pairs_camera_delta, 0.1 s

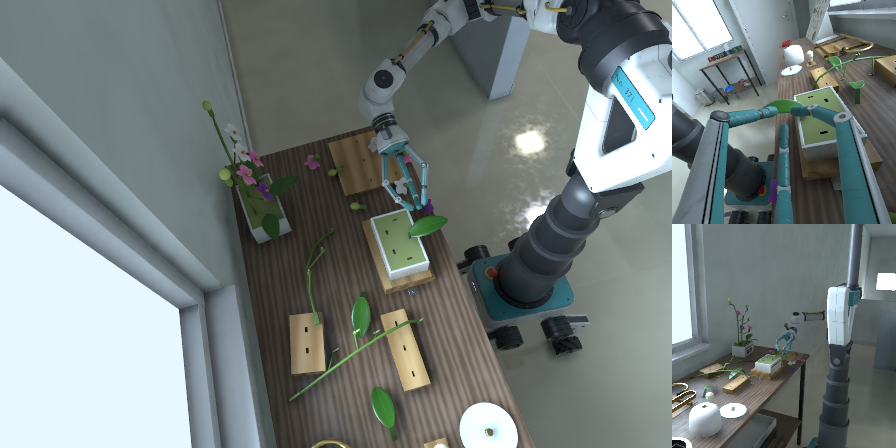R 199 -50 1074, 35 92 -16, -63 36 69, 23, tips 0 -18 199, 15 9 199, -15 9 200. Base. Camera 1079, -10 -46 -88

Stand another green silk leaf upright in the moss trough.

position x=-3 y=+6 z=-6 rotation rx=+0.1 ry=-3.9 rz=+0.6 grip=-1 thumb thumb_x=+0 thumb_y=+1 thumb_z=-1 index index_x=-1 index_y=-1 index_z=+0 middle middle_x=+2 middle_y=-1 middle_z=+0 | base forward=+0 left=+0 turn_left=+0.0
